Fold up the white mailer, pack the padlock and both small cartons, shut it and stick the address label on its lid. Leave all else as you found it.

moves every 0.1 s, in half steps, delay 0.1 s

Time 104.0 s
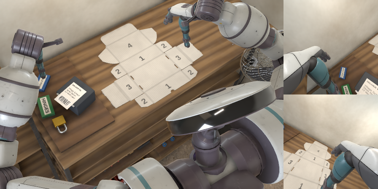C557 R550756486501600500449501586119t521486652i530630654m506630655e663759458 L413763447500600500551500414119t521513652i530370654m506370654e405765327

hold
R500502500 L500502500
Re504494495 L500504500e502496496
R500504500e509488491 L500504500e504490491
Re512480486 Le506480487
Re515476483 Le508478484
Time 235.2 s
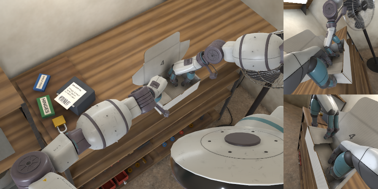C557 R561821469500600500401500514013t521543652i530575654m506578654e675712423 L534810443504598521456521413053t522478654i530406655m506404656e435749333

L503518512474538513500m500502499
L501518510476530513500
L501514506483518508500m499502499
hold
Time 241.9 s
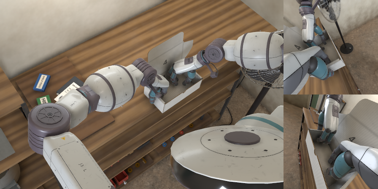C557 R562819469500600500401500514018t521539653i529577654m506578654e677711422 L532818442485598486429480433007t521447653i530422654m506418653e447721355

R512404487500510500500 L498502498
R516408482500518502500e541462461
R513420477501528506500e544466453
R507434475505534513500 L496502500
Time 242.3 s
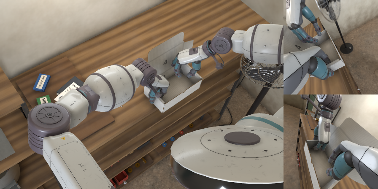C557 R564799467500600501402500520021t521537653i529578654m506578654e684702416 L531818442485598486429479433007t521447653i530421654m506418653e447721355

R501452474506536517500 L486502502
R497472475508534519500e533480460 L475504503498502500500
R494484479506530517500e524494469 L459502509
R494488487505518513500 L432502516500504500500
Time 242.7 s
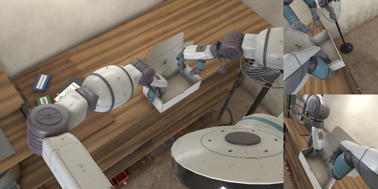C557 R564788462490599506410489543021t521537653i529578654m506578654e691697407 L529818442485598486428479433007t521447653i530421654m506418653e446722354

R497500494501508506500 L409504519500504500500
L396500524500506500500e473506473
L399502522e479506477
L413500520500504500500e484506482
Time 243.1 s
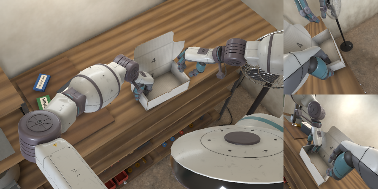C557 R563786460485598509415482550021t521537653i529578654m506578654e693697404 L513818446484598487426479436007t520447653i530421654m506417653e441724349

L436504514500504500500t503493497m500503499
R500500500 L463502508
L486506502
hold
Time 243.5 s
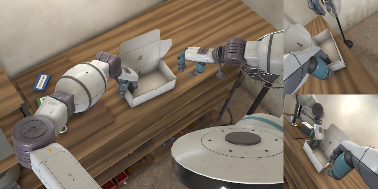C557 R563786460485598509415482550021t521537653i529578654m506578654e693697404 L499818449485598487424480438007t521447652i530421654m506417653e438725346

hold
Rt500498500i500502500m500502500 L504504502507506491500t502494499i500503500
Rt500494500i500506500m500506500 L506504503514512482500t501498500i500501500m500501500
Rt500491500i500509500m500509500 L504504502517512478500t500500499i500499500m500499500
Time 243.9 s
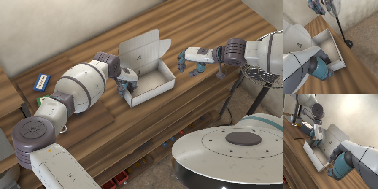C557 R563786460485598509415482550022t521537653i529579654m506579654e693697404 L499818450486598489423482439007t521447652i530422654m506418653e437727345

Rt500490500i500510500m500510500 L504498502515510480500t500500499
Rt500489500i500510500m500510500 L504476502510508487500t500501500i500499500m500498500
Rt501489500i500510500m500511500 L504446500505504495500t500501500i500499500m500498500e483480490
Rt501489500i500511500m500511500 L501410492t500502500i500498500m500497500e475446491
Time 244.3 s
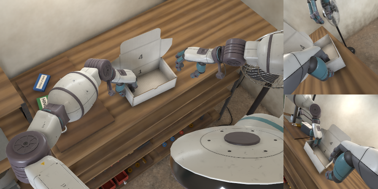C557 R563786460485598509415483550045t521525653i530591654m506591654e693697404 L500817450499600499417499444010t521449652i530420654m506417653e434735339

Rt500489500i500511500m500511500 L494396479500500498500t500508500i500494500m500494500e466436482
Rt500492500i500508500 L485406456t500516500i500489500m500490501
L480432433500498496500t500521501i500487501m500488502
L479460407503494492500t500517501m500491501
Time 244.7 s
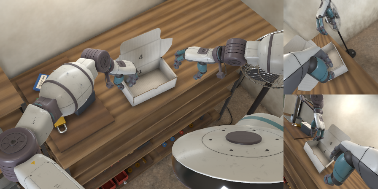C557 R563786460485598509415482550072t521512653i530604654m506604654e693697404 L499798447500600501417500444025t521457653i530414654m506410653e427723335

L481476389508488487500t500510500e423492384
L483488375510484483500i500499500m500499500e424500364
L482490371512484483500i500501500m500501500e433504355
L473494374510484485500t501501500i500502500m500502500e445506354
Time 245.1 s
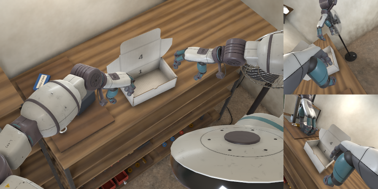C557 R563787460485598509415482550074t521511653i530605654m506605654e693697404 L495792426507600506422509438050t521473653i530405655m506401654e413721313

R498500500 L462500381507482489500i500503500m500503500e455502356
R488502497500504498500 L453506388503482490500i500503500m500503500e465502357
R471504492498506498500 L447504391503482492500i500503500m500503500e473500356
R442506483498512496500 L441504392503482494500m500503500e484496353
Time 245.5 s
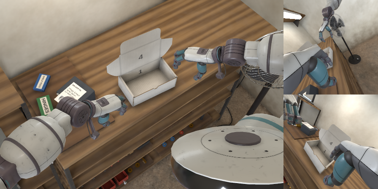C557 R562786460485598509416483551074t521511653i530605654m506605654e693697404 L489791402513598514431519430048t522474653i530408655m506404654e403721283

R415508473497518496500 L434506393502482496500m500503500e492496350
R391506469497522496500 L431504401502482496500m500503500e502492355
R381512465495524493500 L433508407502482496500e509492364
R377510465497526494500 L433508419502484496500e515488377
